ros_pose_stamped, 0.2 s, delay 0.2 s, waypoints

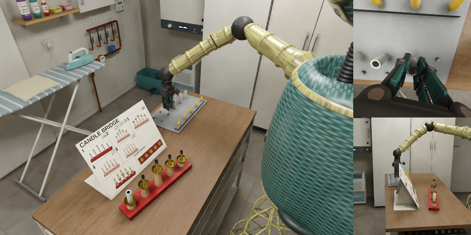R 855 -355 82, 0 -1 -100, 22 97 -1, 18. Base. Camera 142 716 947, 42 -69 -60, -86 -51 -1
pose: {position: {x: 0.8555, y: -0.3547, z: 0.0816}, orientation: {x: 0.112, y: 0.994, z: -0.005, w: 0.002}}
gripper: {position: 0.0176}
base: {forward: 0.0000, left: 0.0000, turn_left: 0.000}

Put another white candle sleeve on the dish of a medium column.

pose: {position: {x: 0.8248, y: -0.3031, z: 0.1516}, orientation: {x: 0.112, y: 0.994, z: -0.005, w: 0.002}}
gripper: {position: 0.0004}
base: {forward: 0.0000, left: 0.0000, turn_left: -0.001}
